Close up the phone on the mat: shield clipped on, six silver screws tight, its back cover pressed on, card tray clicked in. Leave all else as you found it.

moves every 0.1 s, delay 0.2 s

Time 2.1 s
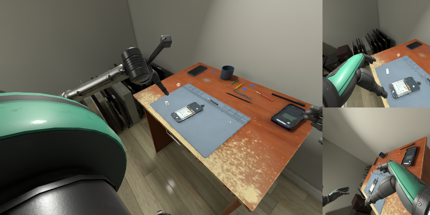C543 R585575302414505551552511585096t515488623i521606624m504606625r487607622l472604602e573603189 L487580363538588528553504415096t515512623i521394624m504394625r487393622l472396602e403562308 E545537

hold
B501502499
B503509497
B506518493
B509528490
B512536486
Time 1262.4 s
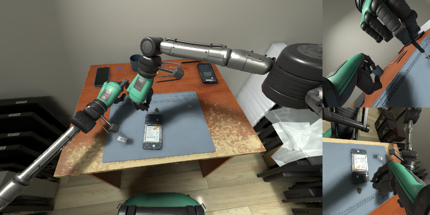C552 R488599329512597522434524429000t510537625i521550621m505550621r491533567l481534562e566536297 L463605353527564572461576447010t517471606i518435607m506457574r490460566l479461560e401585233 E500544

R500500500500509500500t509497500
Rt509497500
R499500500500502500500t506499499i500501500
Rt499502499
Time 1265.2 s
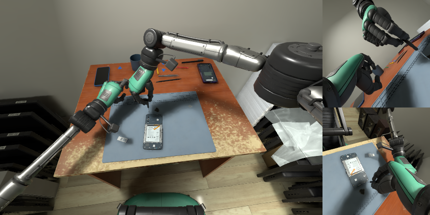C553 R488603336520598499409518462001t513535624i522552622m504549622r491533567l481534562e563542299 L461611353526564572462576447010t517471606i518435607m506457574r490460566l479461560e401591232 E500544

R514499519500544500500t500502499e529492495
R514501519500544499500e525490495
R515499519500545500500e522487495
R515500519500545500500e519486495
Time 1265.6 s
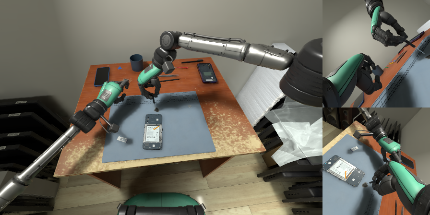C552 R494597342517598489403518515001t512536623i522554622m504549622r491533567l481534562e575532296 L463605353527564572461576447010t517471606i518435607m506457574r490460566l479461560e401585232 E500544

R516499519500545500500e514484496
R516500519500544500500
R516499519500545500500
R516500518500545499500
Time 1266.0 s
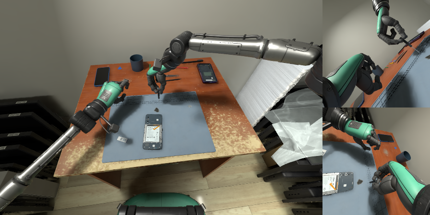C552 R500597349507598481429518568000t512536623i522554622m504549622r491533567l481534562e581527294 L463605353527564572461576447010t517471606i518435607m506457574r490460566l479461560e401585233 E500544

R517500518500545499500e496487501
R517500518499545500500e491489503
R517500519499545500500 L501500500
R517499518500545500500 L507499503
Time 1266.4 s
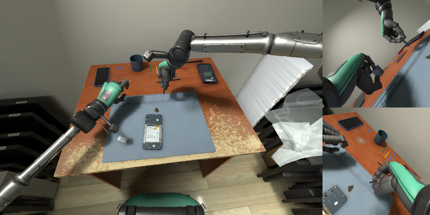C552 R507598356495598480482519597000t513536623i522554622m504549622r491533567l481534562e580522294 L464605353527564572461576447010t517471606i518435607m506457574r490460566l479461560e401585233 E500544

R517499517500543499500 L515500506
R514500513500536499500 L525500509
R510501510500527500500e487499503 L531500511
R505503505500515500500 L529500510
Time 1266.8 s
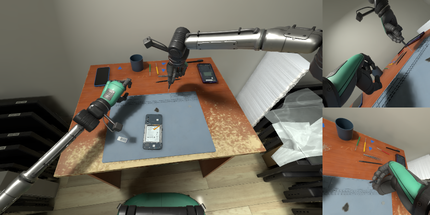C552 R513597363485598486538519590000t513536623i522554622m504549622r491533567l481534562e575522296 L469605355527564572461576447010t517471606i518435607m506457574r490460566l479461560e405587235 E500544

R502505502 L522499507
R500506499 L512500503
R500504499
hold
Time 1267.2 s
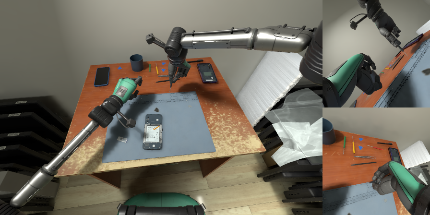C552 R514599365483598488550519584000t513536623i522554622m504549622r491533567l481534562e573522296 L478605358527564572461576447010t517471606i518435607m506457574r490460566l479461560e412590240 E500544

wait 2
R500499500
R500497500
R500496500
R500495500
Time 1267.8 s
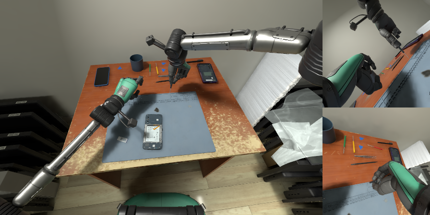C552 R515599365484598488550519585000t513536623i522554622m504549622r491533567l481534562e573522297 L478605358527564572461576447010t517471606i518435607m506457574r490460566l479461560e412590240 E500544

hold
hold
hold
Rt504502501i499497500
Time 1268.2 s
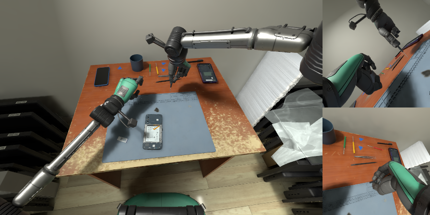C552 R515598365484598488550519585000t513536623i522554622m504549622r491533567l481534562e573522296 L478605358527564572461576447010t517471606i518435607m506457574r490460566l479461560e412590240 E500544

Rt506502501
Rt507502501
Rt506503501
Rt502503500i499497500
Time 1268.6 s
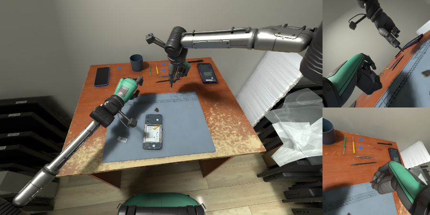C552 R515598365484598488550519585000t517536625i521553623m504548622r491533567l481534562e573522296 L478605358527564572461576447010t517471606i518435607m506457574r490460566l479461560e412590240 E500544

Rt497503499
hold
hold
Rt494500498i501496498
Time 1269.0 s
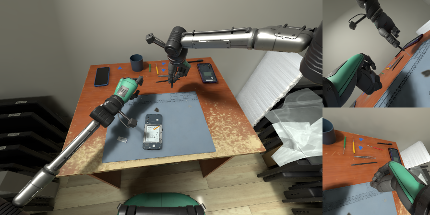C552 R515598365484598488550519585000t519537625i520552624m504548622r491533567l481534562e573522296 L478605358527564572461576447010t517471606i518435607m506457574r490460566l479461560e412590240 E500544

Rt492499498i500495498
Rt492500498i500494498
Rt494503498i500495498
Rt499506499
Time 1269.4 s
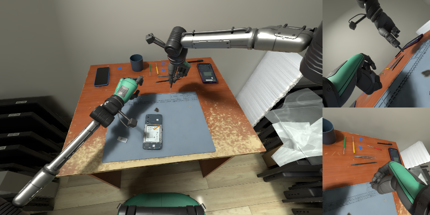C552 R515598365484598488550519585000t513534624i520549623m504549622r491533567l481534562e573522296 L478605358527564572461576447010t517471606i518435607m506457574r490460566l479461560e412590240 E500544

R500498498t504505500i501500499
R500495495
R500490490 L500493500
R500486486t504502500i499500500 L500482500
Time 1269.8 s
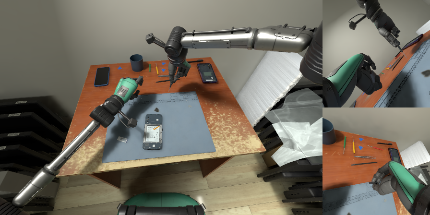C552 R515598364484598488550519585000t511535624i522548622m504549622r491533567l481534562e574521296 L478605358527564572461576447010t517471606i518435607m506457574r490460566l479461560e412590240 E500544

R500486484501499502500t505504500i499498500 L502472498499500499500
R501490482502497505500t507505500 L504470495496500497500
R503495481503495508500t506507499 L508476490491499494500
R505499479504494511500t503507498i499497499e534498486 L512488486487499490500e491493504
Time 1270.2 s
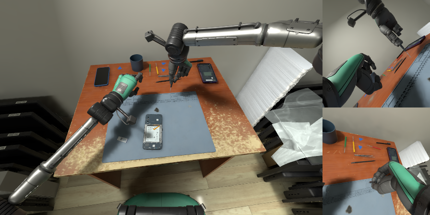C552 R514593359482598489549519585000t516535625i521550623m504549622r491533567l481534562e579518294 L479597358528564571462576447010t517471606i518435607m506457574r490460566l479461560e408588242 E500544

R506502479505493513500t499506498i499496499 L515499483485499488500e496497502
R506503478506492514500 L516503483484500488500e499499500
R505503479506492513500 L516503483483500488500e502501500
R505502479506492513500t495500499i500500499 L516503483483500488500e503501500
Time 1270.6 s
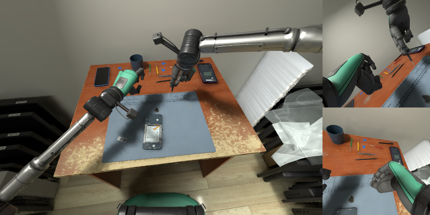C552 R516593351468594493538520590000t519537625i521551624m504549622r491533567l481534562e594519288 L484594352536572560473569433010t517471606i518435607m506457574r490460566l479461560e406586243 E500544

R505504479505492513500t492499499i500502500 L516504483483499488500e503503499
R505504479505492514500t492499499 L515503483483499488500
R505503479506492514500t493501499i500500499 L515503483483499488500
R505503479506492514500t498503499i500498499 L515504483484499488500
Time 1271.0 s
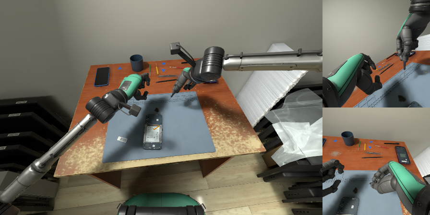C552 R517594342452588496524518595001t513535625i521552624m504549622r491533567l481534562e606523279 L491595345548577542484555418010t517471606i518435607m506457574r490460566l479461560e407587242 E500544

R505503479506492514500t503504499i500495498 L516504482484500488500
R505504479506492513500 L515504483483500488500
R505504479506492513500 L515504483483499488500
R505504479505492513500t508503501i499498500 L515505483483499488500
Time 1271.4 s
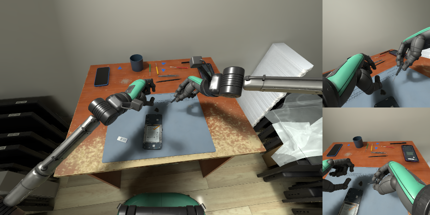C552 R518594334436577497510513599000t510535624i521551623m504549622r491533567l481534562e616529268 L497597337561575525492537407010t517471606i518435607m506457574r490460566l479461560e410589241 E500544

R504503481505493512500t510504501i499497500 L516505483484499488500
R503502485504495510500t510504500i499497499 L516505483484500488500
R502502491502497507500t508507499i500495498 L514504484485500489500
R501501496t502508497i500496498 L510504488488500491500
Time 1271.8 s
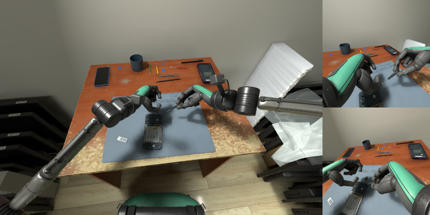C552 R519595326425566495498506600002t518534626i520552624m504548622r491533567l481534562e621534258 L504598329573568509498515401010t517471606i518435607m506457574r490460566l479461560e414591239 E500544

Rt496507497i500497498 L506502492492500494500
Rt492499500i500500499 L503501497
Rt493499500
Rt493499500
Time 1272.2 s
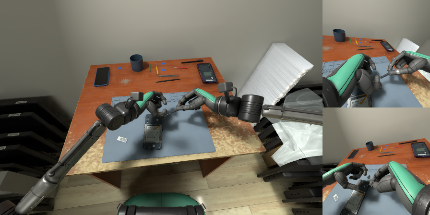C552 R519596324422562494496505600000t520537625i520550623m504549622r491533567l481534562e622535257 L508599324580560499499500400010t517471606i518435607m506457574r490460566l479461560e415592238 E500544

Rt492502498
Rt492503498 L500500499
Rt493505498 L502502498
Rt497508498 L505505497
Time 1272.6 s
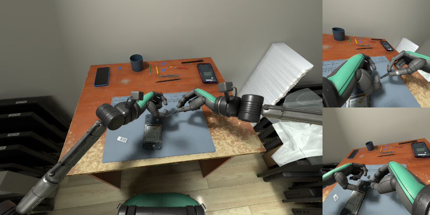C552 R519596324422562494496505600001t514534625i520549622m504550623r491533567l481534562e622535257 L508599325580560499499500400010t517471606i518435607m506457574r490460566l479461560e415592238 E500544

Rt502510498m500498499 L509508496
Rt505505499 L511510494
Rt505500501i500500501 L512510494
Rt503498501 L510509496
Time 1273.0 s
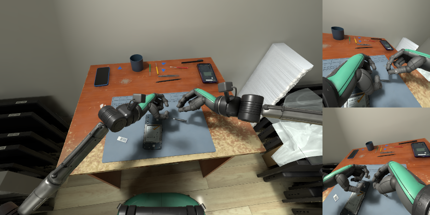C552 R519596324422562494496505600000t511539623i520549622m504550623r491533567l481534562e622535257 L511602323580560499499500400010t517471606i518435607m506457574r490460566l479461560e417594236 E500544

L507506498
L505504499
Rt501499500
hold
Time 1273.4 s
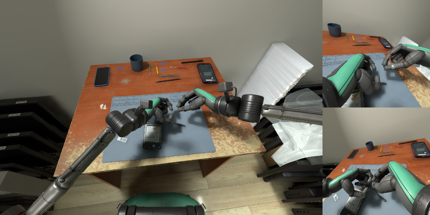C552 R519596324422562494496505600000t514538624i521550623m504549622r491533567l481534562e622535257 L514605322580560499499500400010t517471606i518435607m506457574r490460566l479461560e420595235 E500544

hold
Rt501500500 Lt500495500i500505500
hold
hold
Li500505500
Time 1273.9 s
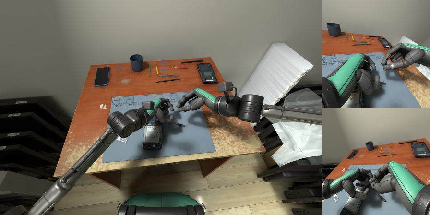C552 R519596324422562494496505600000t514537624i520550623m504549622r491533567l481534562e622535257 L515605322580560499499500400006t517468607i518437608m506457574r490460566l479461560e420595235 E500544

Lt500499500
Lt500499500i500505500
Lt500498500i500505500
Lt500497500i500505500
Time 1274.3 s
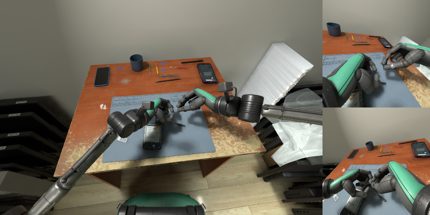C552 R519596324422562494496505600000t515537624i520550623m504549622r491533567l481534562e622535257 L515605322580560499499500400001t517465607i518443608m507457574r490460566l479461560e420595235 E500544

Lt500497500i500504500
Lt500497500i500503500
Lt500496500
Lt500496500
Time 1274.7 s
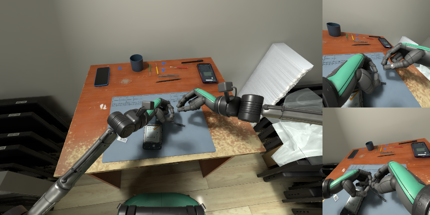C552 R519596324422562494496505600000t515537624i520550623m504549622r491533567l481534562e622535257 L515605322580560499499500400000t517462607i519448608m507457574r490460566l479461560e420595235 E500544

Lt500500499i500502499
Lt501498498i501503498m500500499r500500498l500500498
Lm500500497r500500497
Lm500500497r500500497l500500497
Lm500500497r500500497
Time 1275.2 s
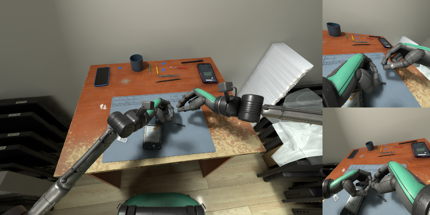C552 R519596324422562494496505600000t515537624i520550623m504549622r491533567l481534562e622535257 L515605322580560499499500400000t517461606i519449608m507457573r490460565l479461559e420595235 E500544

Re502507495 Lm500500497r500499498l500500498
Re502514492 Lr500499498l500499498
Re501516492
Re501514492 Lr500499499
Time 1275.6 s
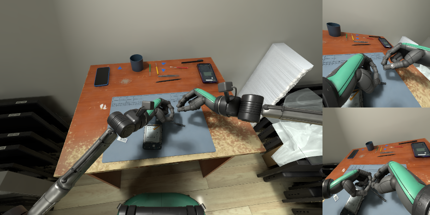C552 R519596324422562494496505600000t515537624i520550623m504549622r491533567l481534562e622538256 L515605322580560499499500400000t518461606i520449608m507456569r490460562l478460556e420595235 E500544

Re501514492
Re500515492
Re500515492 L500500500
Re499516491
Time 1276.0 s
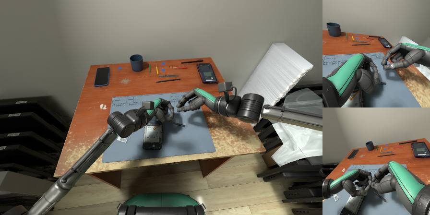C552 R519596324422562494496505600000t515537624i520550623m504549622r491533567l481534562e622543253 L515605322580560499499500400000t518461606i520449608m507457569r490459561l478459555e420595235 E500544

Re498516492
Re498517491
R500500500e497518490
Re497519489 Lt500498499
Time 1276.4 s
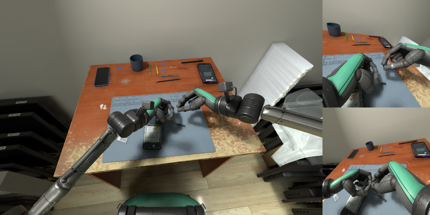C552 R519596324422563494496505600000t515537624i520550623m504549622r491533567l481534562e622550249 L515605322580560499499500400000t518461606i520449608m507457569r490459561l478459555e420595235 E500544

R503498500e498513491 Lt500499499i500501499
R509493500499498500500e503498494 Lt500502500i500497500m500500502r500500502l500500501
R517484501497496499500e508482497 Lt500506500i499491500m500500504r500502503l500500502
R526475502495494499500e510473497 Lt500508501i498489500m500500505r500502504
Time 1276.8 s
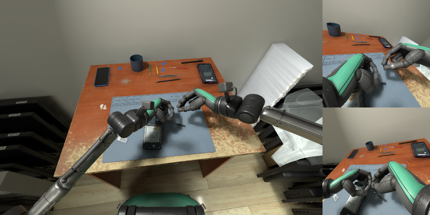C552 R520595324422562494496505600000t515537624i520550623m504549622r491533567l481534562e621554246 L515606322580560499499500400000t518461606i520449608m507457569r490459561l478459555e420595236 E500544

R531470502494492499500 L500500500500500501500t500506500r500501503l500500502
R534466503494491499500 L501500500501501504500
R531469502495491499500 L502500499501503508500i500499500r500499501
R525475501496493499500 L503501498502505513500l501501502
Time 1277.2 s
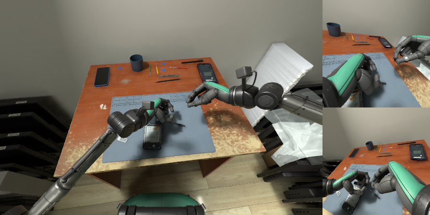C552 R530586324424563483487512598000t515537624i520550623m504549622r491533567l481534562e625544244 L515605322579561499499500400006t517468606i518438608m507457574r490461565l478460557e420595236 E500544

R516483500497495500500 L503501499502506516500
R508491500 L504502498502507517500l500501501
L504502499502507517500l500501500
L505502498502507517500
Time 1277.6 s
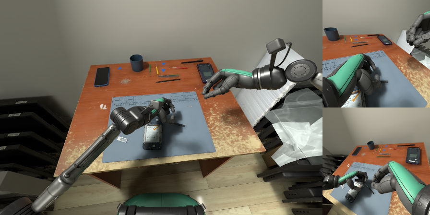C552 R540577324427563473479517596000t515537624i520550623m504549622r491533567l481534562e626541243 L515606321567574496492502400006t518468606i518437608m507457574r490460566l479460559e421594243 E500544

L505502498502507516500
L504502498502507516500
L504503498503507517500
L504503498503507516500e508493522
